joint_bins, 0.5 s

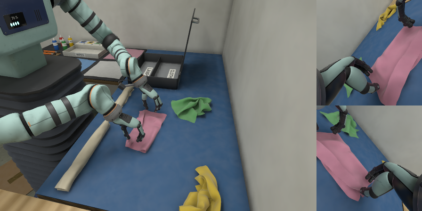R joints 27 24 -50 96 27 -80 78, 451 -83 40, 2 0 -100, 99 10 2, 24, tips 13 21 105, 18 57 105, 4 58 105. L joints 28 28 -49 95 30 -74 71, 465 105 39, 2 -1 -100, -99 16 -3, 31, tips 13 -17 104, 18 -61 105, 4 -61 105. Torso joints 356. Base. Camera 662 -528 527, -21 79 -58, 97 25 0

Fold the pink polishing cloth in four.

129 117 124 111 116 130 142 74 128 128 128 128 128 128 128 128 128 125 117 129 114 115 127 141 98 128 128 128 128 128 128 128 128 128 127 128 128 128
